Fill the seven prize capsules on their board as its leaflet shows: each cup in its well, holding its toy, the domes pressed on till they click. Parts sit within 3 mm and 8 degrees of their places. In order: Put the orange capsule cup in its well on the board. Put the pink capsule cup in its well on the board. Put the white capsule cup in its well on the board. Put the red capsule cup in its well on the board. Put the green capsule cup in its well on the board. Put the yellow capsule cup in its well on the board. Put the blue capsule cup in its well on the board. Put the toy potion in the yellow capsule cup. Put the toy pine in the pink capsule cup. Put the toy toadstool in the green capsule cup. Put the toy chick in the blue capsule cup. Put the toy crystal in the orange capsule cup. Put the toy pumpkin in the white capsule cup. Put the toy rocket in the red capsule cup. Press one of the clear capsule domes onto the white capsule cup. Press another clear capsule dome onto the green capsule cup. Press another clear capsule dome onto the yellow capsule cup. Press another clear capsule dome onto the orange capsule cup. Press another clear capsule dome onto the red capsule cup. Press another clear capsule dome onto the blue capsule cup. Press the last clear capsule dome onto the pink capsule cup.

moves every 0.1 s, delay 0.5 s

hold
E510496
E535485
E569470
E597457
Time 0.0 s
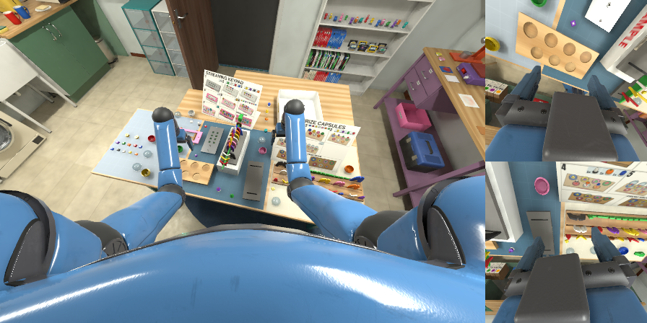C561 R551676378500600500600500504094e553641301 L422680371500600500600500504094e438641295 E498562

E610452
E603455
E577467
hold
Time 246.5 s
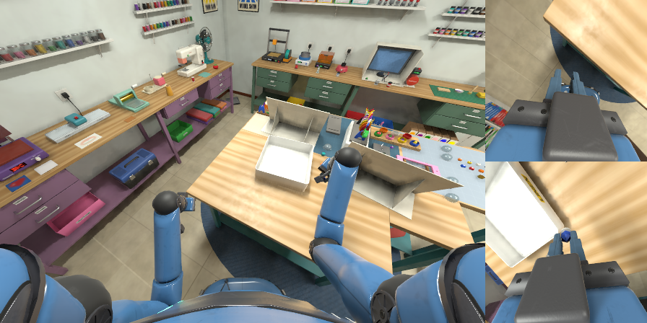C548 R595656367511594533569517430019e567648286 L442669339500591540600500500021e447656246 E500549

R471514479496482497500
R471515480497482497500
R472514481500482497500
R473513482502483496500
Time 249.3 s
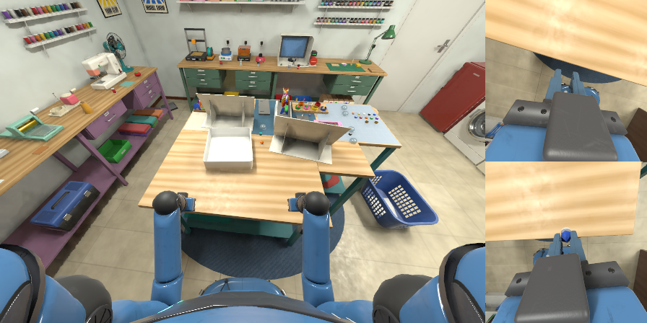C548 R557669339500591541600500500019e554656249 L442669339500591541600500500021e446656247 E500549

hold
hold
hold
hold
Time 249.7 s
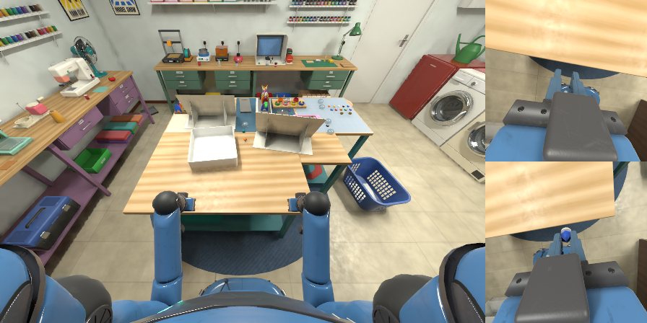C548 R557669339500591541600500500019e554656247 L442669339500591541600500500021e447656247 E500549

hold
hold
hold
B500500499
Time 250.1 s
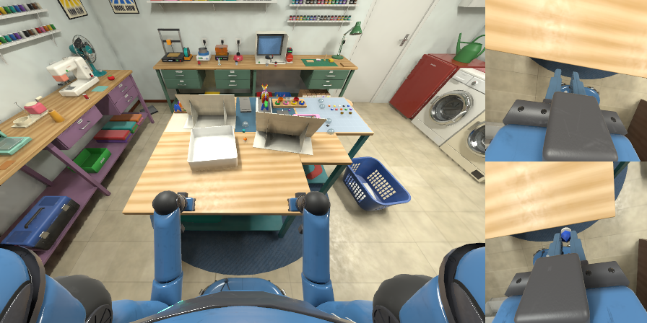C548 R557669339500591541600500500019e555656246 L442669339500591540600500500021e448656246 E500549

B500501494
B501503486
B501505477
B501506469
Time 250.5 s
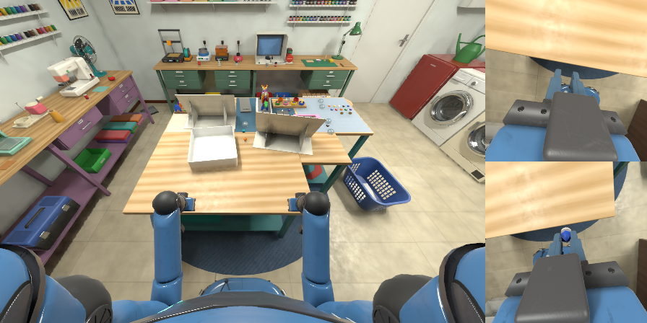C548 R557669339500591541600500500019e555656246 L442669339500591541600500500021e447656247 E500549

B502508462
B503509455
B503511448
B503512442
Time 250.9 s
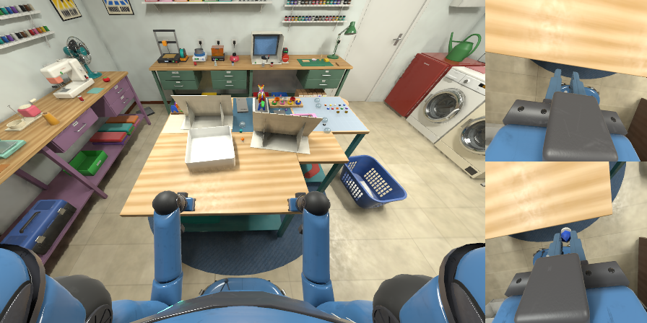C548 R557669339500591541600500500019e555656247 L442669339500591541600500500021e447656246 E500549

B503513436
B504513430
B504514426
B504515423
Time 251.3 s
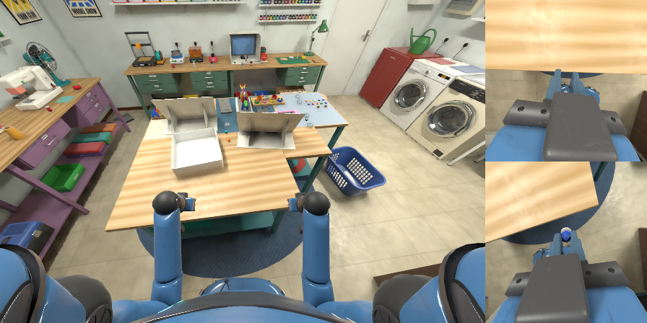C548 R557669339500591541600500500019e555656247 L442669339500591541600500500021e448656245 E500549

B504516421
B505516420
B505516419
B505516418
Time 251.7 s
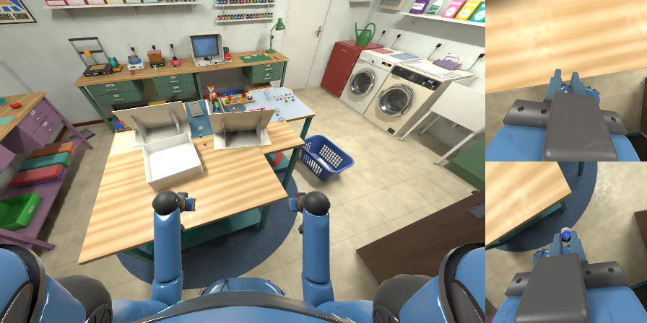C548 R557669339500591541600500500019e555656246 L442669339500591541600500500021e448656247 E500549

B504516419
B504516421
B504515424
B504515428
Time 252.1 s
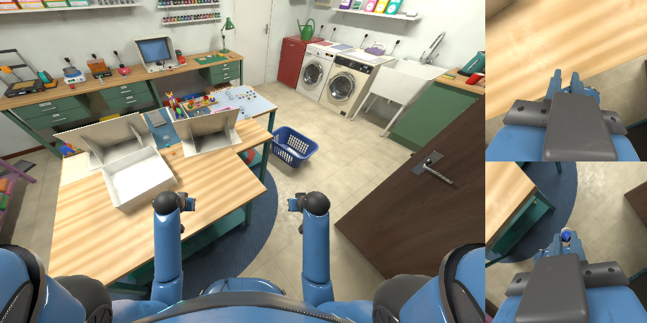C548 R557669339500591541600500500019e555656248 L442669339500591541600500500021e448656245 E500549

B504514432
B504513437
B503511443
B502510449
